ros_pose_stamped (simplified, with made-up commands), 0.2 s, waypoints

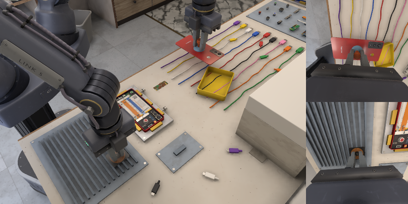R 507 -211 825, 0 0 -100, 46 89 0, 11. L 593 235 879, 0 0 -100, 89 -46 0, 18. Camera 738 -456 1372, -29 60 -75, 92 39 -5
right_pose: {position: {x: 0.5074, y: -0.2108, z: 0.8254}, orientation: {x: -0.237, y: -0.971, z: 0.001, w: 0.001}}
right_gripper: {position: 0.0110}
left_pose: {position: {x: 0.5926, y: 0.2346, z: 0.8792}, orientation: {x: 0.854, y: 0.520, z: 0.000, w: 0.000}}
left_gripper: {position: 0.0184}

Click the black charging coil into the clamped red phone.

right_pose: {position: {x: 0.5069, y: -0.2103, z: 0.8236}, orientation: {x: -0.238, y: -0.971, z: 0.000, w: 0.000}}
right_gripper: {position: 0.0000}
left_pose: {position: {x: 0.5924, y: 0.2347, z: 0.8794}, orientation: {x: 0.854, y: 0.520, z: 0.001, w: 0.000}}
left_gripper: {position: 0.0003}
